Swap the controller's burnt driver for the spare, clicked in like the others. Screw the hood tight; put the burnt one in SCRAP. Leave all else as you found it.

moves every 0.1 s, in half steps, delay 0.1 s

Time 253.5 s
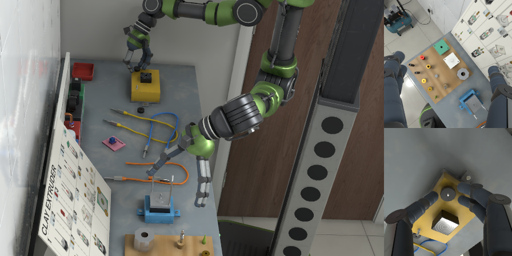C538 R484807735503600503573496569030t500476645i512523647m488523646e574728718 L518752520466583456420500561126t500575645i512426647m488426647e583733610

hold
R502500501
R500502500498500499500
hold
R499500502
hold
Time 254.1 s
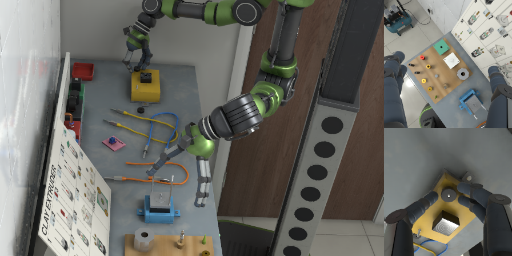C538 R483808735503600502573496569030t500476645i512523647m488523646e573728718 L518752520466583456420500561126t500575645i512426647m488426647e583733610

hold
hold
R503498499t500504500i500496500m500496500
R503496499501500503500i500495500m500495500
R503496499501498503500t500504500
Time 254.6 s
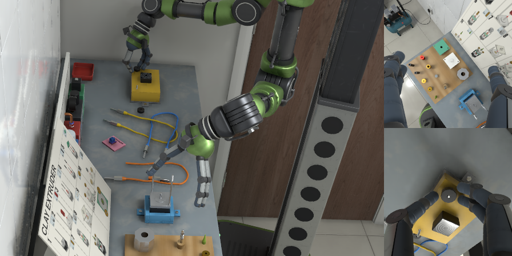C538 R483807735503600502573496569025t500478645i512520647m488521646e573728718 L518752520466583456420500561126t500575645i512426647m488426647e583733610

Rt500504500i500495500m500495500
R503498499500492500500t500504500i500495500m500495500
R503500499500486500500t500504500
R503500499500476500500t500516493i500488495m500487495
